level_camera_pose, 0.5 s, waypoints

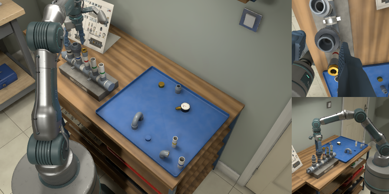R -327 970 1154, -1 100 0, 93 1 37, 65. Base. Camera 1209, 1 78 63, 100 -1 0
R418742539499600500593501537065 B500500500

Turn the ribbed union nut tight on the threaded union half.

R412742543499600500515500599065
